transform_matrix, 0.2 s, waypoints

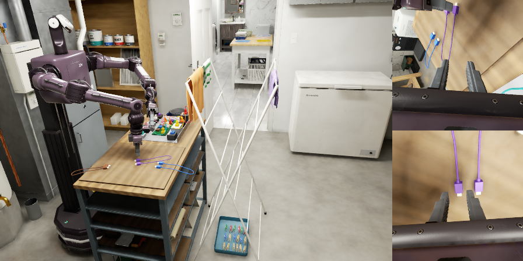R 550 -166 65, -7 -4 -100, 50 -86 0, 29. L 565 30 149, 23 -67 -71, -46 57 -68, 29. Base. Camera 1233 -1419 848, -23 87 -43, 97 24 -4
right matrix: 0.862 0.502 -0.069 0.550 0.501 -0.865 -0.040 -0.166 -0.080 0.000 -0.997 0.065; gripper: 0.029
left matrix: -0.860 -0.457 0.225 0.565 -0.477 0.568 -0.670 0.030 0.178 -0.684 -0.707 0.149; gripper: 0.029
base: 0.000 0.000 0.000

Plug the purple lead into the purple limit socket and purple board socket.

right matrix: 0.862 0.503 -0.070 0.549 0.501 -0.865 -0.041 -0.168 -0.081 0.000 -0.997 0.045
left matrix: -0.860 -0.457 0.225 0.565 -0.478 0.569 -0.670 0.031 0.178 -0.684 -0.708 0.149
